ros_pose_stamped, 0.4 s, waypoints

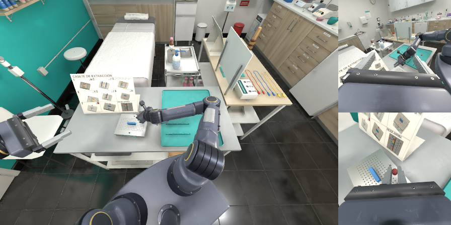R 538 -107 99, 74 26 -62, 33 -95 0, 15. L 413 174 436, 25 -96 -16, -94 -20 -27, 110. Base. Head -32 55. Camera 34 -38 787, 49 -30 -82, -52 -85 0
right_pose: {position: {x: 0.5383, y: -0.1072, z: 0.0987}, orientation: {x: -0.887, y: -0.149, z: -0.432, w: 0.072}}
right_gripper: {position: 0.0147}
left_pose: {position: {x: 0.4129, y: 0.1741, z: 0.4362}, orientation: {x: 0.532, y: -0.544, z: 0.564, w: 0.322}}
left_gripper: {position: 0.1100}
base: {forward: 0.0000, left: 0.0000, turn_left: 0.000}
head: {pan: -0.551, tilt: 0.963}

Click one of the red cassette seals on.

right_pose: {position: {x: 0.5773, y: -0.0724, z: 0.0808}, orientation: {x: -0.896, y: -0.068, z: -0.437, w: 0.031}}
right_gripper: {position: 0.0000}
left_pose: {position: {x: 0.4130, y: 0.1749, z: 0.4360}, orientation: {x: 0.531, y: -0.544, z: 0.564, w: 0.322}}
